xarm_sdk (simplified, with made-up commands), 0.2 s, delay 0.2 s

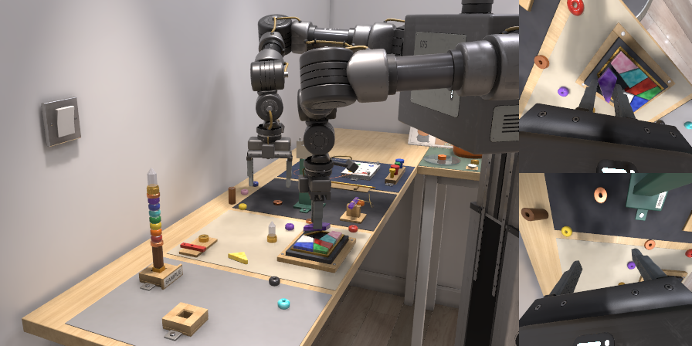R 461 -240 103, 0 0 -100, -95 30 0, 90. L 385 -46 60, 0 0 -100, 17 99 0, 29. Base. Camera 732 1073 542, -17 -94 -29, -98 18 -1
right.set_servo_cartesian([461.4, -240.0, 102.9, 179.9, -0.1, -107.3])
right.set_gripper_position(699)
left.set_servo_cartesian([385.4, -46.1, 60.0, -180.0, 0.3, 170.2])
left.set_gripper_position(226)
base.move(0.0, 0.0, 0.0)

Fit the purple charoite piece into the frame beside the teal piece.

right.set_servo_cartesian([461.5, -239.8, 103.0, 179.9, -0.1, -107.3])
left.set_servo_cartesian([384.8, -44.1, 56.4, -179.9, 0.3, 170.2])
left.set_gripper_position(188)
